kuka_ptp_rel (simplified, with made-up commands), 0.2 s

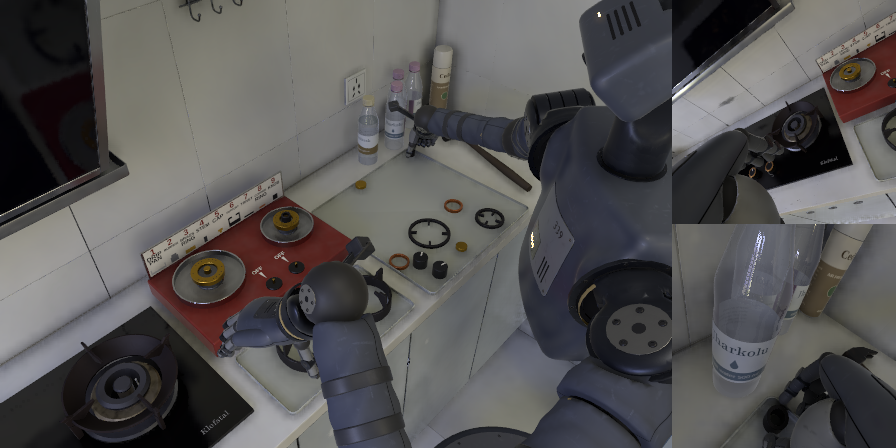R joints -11 51 25 52 17 -50 89, 273 -832 26, 27 -10 -96, -37 -93 0, 20, tips 15 22 125, 15 71 126, 6 43 74, -10 40 66, -21 39 60. L joints 63 46 -46 123 61 -91 38, 494 150 365, 0 0 -100, -91 41 0, 96, tips 15 12 123, 21 -106 124, 4 -106 125, -13 -107 122, -28 -104 102. Torso joints 804. Base. Camera 357 603 1026, 8 -73 -67, -100 -8 -3

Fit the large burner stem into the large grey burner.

R: PTP_REL {A1 0.15, A2 0.02, A3 -0.09, A4 -0.17, A5 -0.01, A6 0.05, A7 -0.05}
R: GRIP(18.1)
R: SET_thumb({thumb_x 0.1, thumb_y 2.7, thumb_z 0.7})
R: SET_index({index_x 0.1, index_y -3.1, index_z 0.0})
L: PTP_REL {A1 0.03, A2 -0.07, A3 -0.04, A4 -0.08, A5 -0.03, A6 -0.01, A7 -0.02}
